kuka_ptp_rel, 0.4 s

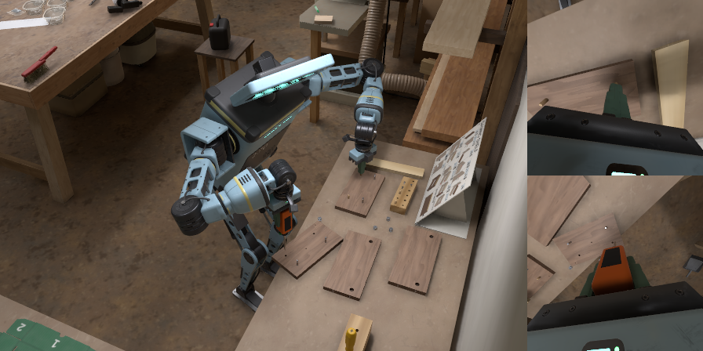R joints 122 61 -79 125 101 -101 -100, 402 -271 1017, 0 0 -100, -26 -96 0, 42. L joints 113 64 -106 129 75 -76 53, 378 277 828, 1 0 -100, 25 97 1, 0. Torso joints 405. Base. Camera 1158 -1180 2312, -50 54 -68, 77 64 -5

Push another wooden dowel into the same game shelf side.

R: PTP_REL {A1 -0.03, A2 0.44, A3 0.06, A4 0.45, A5 0.04, A6 0.11, A7 0.01}
R: GRIP(31.8)
L: PTP_REL {A1 3.87, A2 1.25, A3 1.97, A4 2.56, A5 4.33, A6 -3.57, A7 0.09}
L: GRIP(0.2)
